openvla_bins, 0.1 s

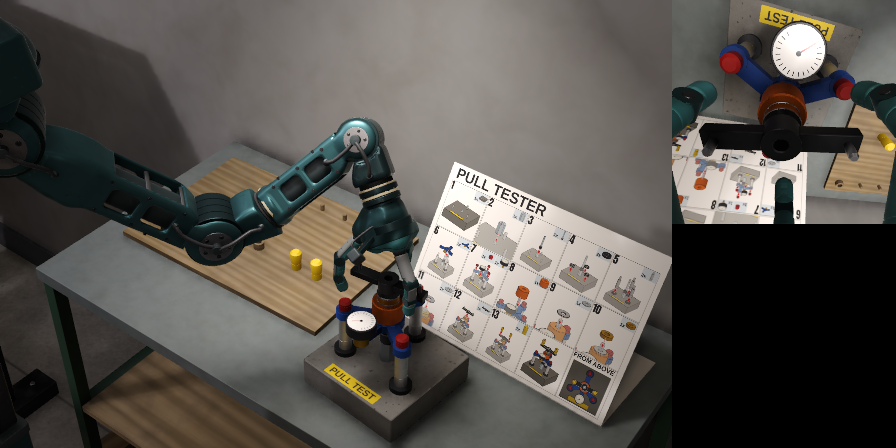R 78 92 1593, 3 78 62, -49 -53 69, 118, tips 0 -67 152, 58 33 153, -59 34 153. Base. Camera 1271, -1 -79 -61

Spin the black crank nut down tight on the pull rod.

128 126 126 128 128 128 204 128 128 128 128 128 128 128 128 128 128 128 128
